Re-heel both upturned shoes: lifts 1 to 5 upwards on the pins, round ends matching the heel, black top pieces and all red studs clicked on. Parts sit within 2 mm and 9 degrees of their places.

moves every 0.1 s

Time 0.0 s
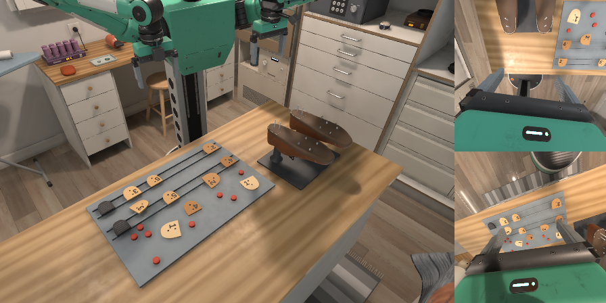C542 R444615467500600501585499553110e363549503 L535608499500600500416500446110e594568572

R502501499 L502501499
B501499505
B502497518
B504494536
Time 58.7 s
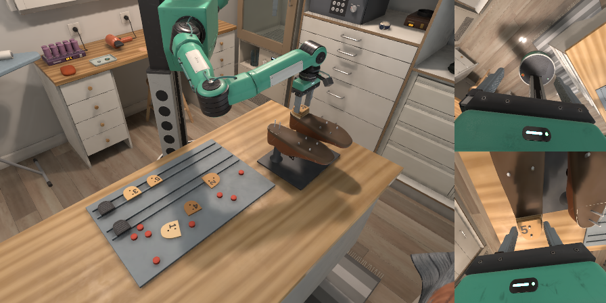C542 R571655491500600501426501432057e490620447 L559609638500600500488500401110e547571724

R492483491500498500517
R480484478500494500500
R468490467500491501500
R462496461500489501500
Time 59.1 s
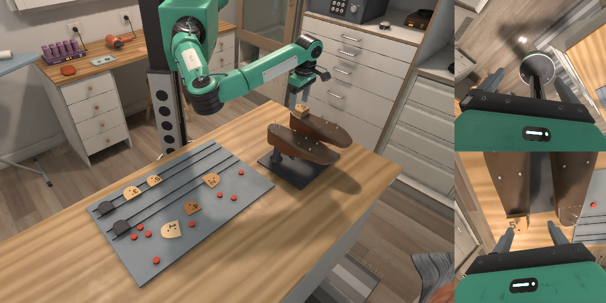C542 R563648484500600501431501427074e481616444 L559609638500600500488500401110e547571724

R460501460500489500500
R460502459500489500500
R460502460500489500500
R461503459500489501500
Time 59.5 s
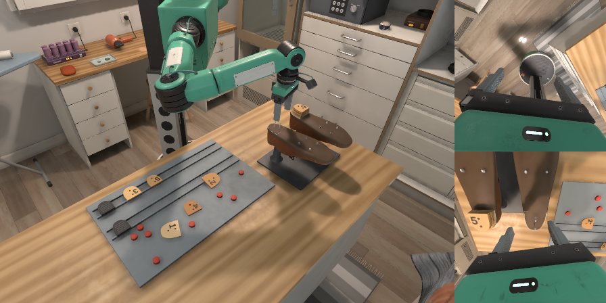C542 R546648468500600501444501417074e459611441 L559609638500600500488500401110e547571724

R460505459500489501500
R461508460500489500500e446486505
R461510460500489500500
R461513460500489500500
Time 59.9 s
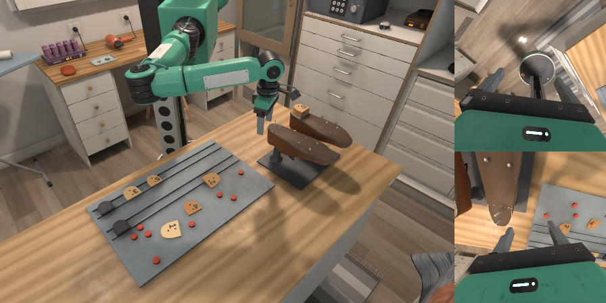C542 R528650451500600501458501409074e438606444 L559609638500600500488500401110e547572724

R461516460500489500500
R462518461500489500500
R463519461500489500500
R463520461499489500500
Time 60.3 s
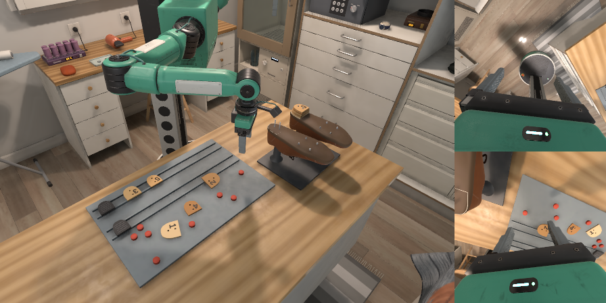C542 R511657436500600501473501404074e422600449 L559609638500600500488500401110e547572724

R463520461499489500500e465492516
R463521462500489501500e469494515
R463521462500489500500e471495515
R462521461500489500500e475493514
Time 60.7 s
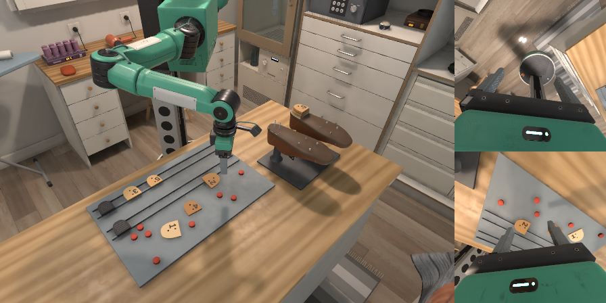C542 R495664420500600501489501401074e413598453 L559609638500600500488500401110e547572724

R462521461500489500500e477496513
R463521462500489500500e479499512
R463521462499489500500
R463521461499489500500
